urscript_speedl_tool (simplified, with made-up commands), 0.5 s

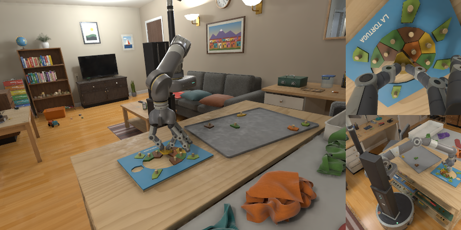R -65 403 781, 0 100 1, 99 0 -10, 7, tips 0 -17 175, 30 108 170, 0 13 178, -30 99 175. Base. Camera 476, -2 32 95, 100 8 0

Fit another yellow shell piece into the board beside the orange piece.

speedl(in_tool([0.000, 0.002, 0.027, 0.00, 0.00, -0.02]), a=5)
rq_move(255)
set_thumb([0.000, 0.000, 0.000])
set_index([0.000, 0.000, 0.000])
set_middle([0.000, 0.000, 0.000])
set_ring([0.000, 0.000, 0.000])
set_base([0.000, 0.000, 0.000])
